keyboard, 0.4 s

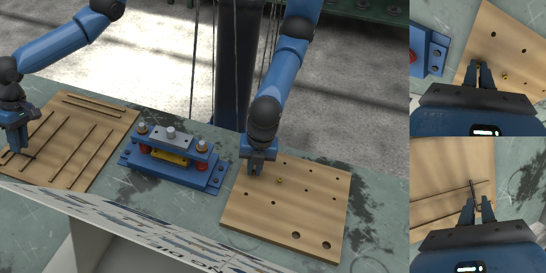R -522 803 662, -12 94 -32, -32 -34 -88, 20. L 144 822 595, 0 100 0, 99 0 -11, 12. Base. Camera 842, 1 75 66, 100 -1 0

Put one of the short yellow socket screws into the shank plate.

R> a2 L> x12
